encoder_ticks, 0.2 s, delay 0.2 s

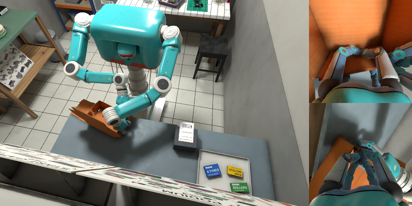R joints 73 9 -71 94 24 -82 106, 482 111 857, 67 26 -70, 74 -26 62, 0, tips 0 -4 123, 8 0 124, 0 6 124, -8 0 124. L joints 75 20 -59 55 77 -101 79, 526 111 809, -22 5 -97, -82 -55 16, 10, tips 0 7 119, 9 0 120, 0 -16 121, -16 0 121. Torso joints 376. Base. Camera 903 414 1747, -52 -16 -84, -26 96 -2
2874,2147,1242,3113,2324,1112,3255,0,0,-4,123,8,0,124,0,6,124,-8,0,124,2903,2275,1378,2672,2926,897,2952,10,0,7,119,9,0,120,0,-16,121,-16,0,121,376,0,0,2048

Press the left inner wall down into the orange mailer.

2893,2171,1255,3167,2367,1062,3258,19,0,-17,123,17,0,123,0,17,123,-17,0,123,2904,2276,1380,2675,2929,895,2954,0,0,-18,96,-23,-1,91,0,21,85,20,-1,90,376,0,0,2048
